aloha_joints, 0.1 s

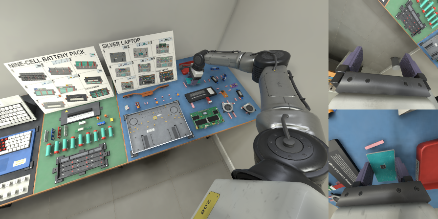R joints 54 74 -80 72 98 -61 -61, 452 -607 32, 6 13 -99, 81 -59 -3, 55. L joints 125 60 -112 93 107 -98 31, 511 404 417, 0 0 -100, 0 -100 0, 94. Torso joints 384. Base. Head -48 62. Camera 203 -47 694, 31 -35 -88, -74 -67 0
[2.182, 1.046, -1.950, 1.626, 1.875, -1.713, 0.545, 1.00, 0.949, 1.289, -1.399, 1.250, 1.702, -1.060, -1.062, 0.59, 0.384, 0.000, 0.000, 0.000, -0.838, 1.081]

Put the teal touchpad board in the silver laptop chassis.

[2.182, 1.046, -1.950, 1.625, 1.874, -1.714, 0.544, 1.00, 0.981, 1.350, -1.385, 1.408, 1.651, -1.101, -0.947, 0.55, 0.384, 0.000, 0.000, 0.000, -0.837, 1.081]
